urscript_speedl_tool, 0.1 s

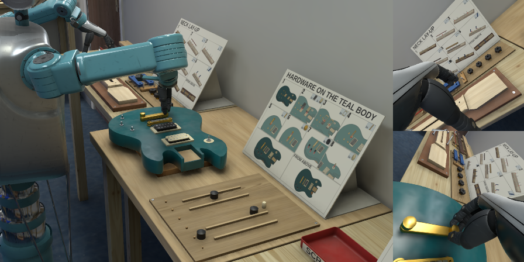R -96 669 1650, -1 100 -2, 6 2 100, 8, tips 15 35 124, 24 59 125, 6 59 124. L -365 564 1928, 0 100 0, -85 0 -53, 96, tips 15 12 123, 21 -106 124, 4 -106 125. Base. Camera 1612, 1 41 91, 100 -1 0

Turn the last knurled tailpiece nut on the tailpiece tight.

speedl(in_tool([-0.006, 0.000, 0.001, -0.03, 0.00, 1.23]), a=5) # right
rq_move(255) # right
set_thumb([0.000, 0.000, 0.000]) # right
set_index([0.000, 0.000, 0.000]) # right
set_middle([0.000, 0.000, 0.000]) # right
speedl(in_tool([0.000, 0.000, 0.000, 0.00, 0.00, 0.00]), a=5) # left
rq_move(0) # left
set_thumb([0.000, 0.000, 0.000]) # left
set_index([0.000, 0.000, 0.000]) # left
set_middle([0.000, 0.000, 0.000]) # left
set_base([0.000, 0.000, 0.00])
